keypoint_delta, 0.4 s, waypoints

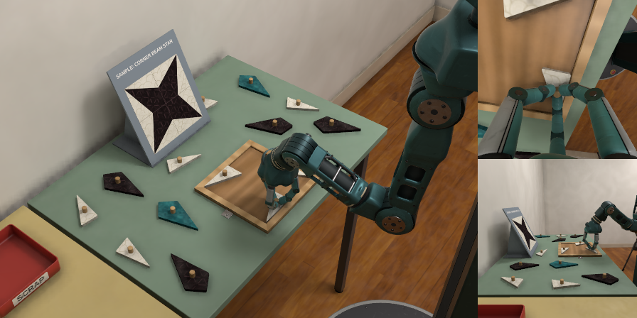R 93 1262 1153, 0 100 0, 57 0 -82, 7, tips 0 -13 150, 10 6 149, -9 5 150. Base. Camera 1290, 0 69 72, 100 0 0

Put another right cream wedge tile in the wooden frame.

R501502499496500507506500493t500494500i505503501m494503500
